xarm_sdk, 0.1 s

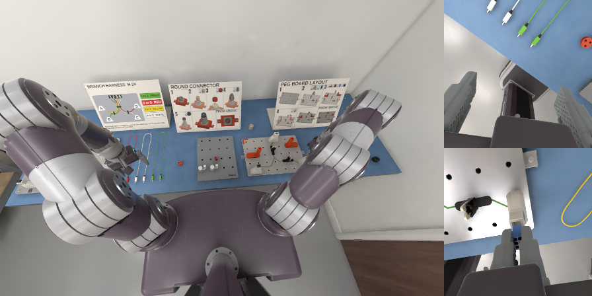R 347 -507 110, 0 1 -100, -1 -100 -1, 10. L 306 343 226, 0 0 -100, 45 -89 0, 94. Base. Camera 8 -7 874, 49 -4 -87, -9 -100 0
right.set_servo_cartesian([346.7, -506.5, 110.3, -179.7, -0.1, -0.7])
right.set_gripper_position(89)
left.set_servo_cartesian([306.3, 343.5, 226.5, -179.9, 0.0, 26.6])
left.set_gripper_position(850)
base.move(0.0, 0.0, 0.0)

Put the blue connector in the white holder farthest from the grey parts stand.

right.set_servo_cartesian([345.8, -506.8, 107.2, -180.2, 0.0, -0.2])
right.set_gripper_position(0)
left.set_servo_cartesian([306.3, 343.3, 226.5, -179.9, 0.0, 26.6])
base.move(0.0, 0.1, 0.0)
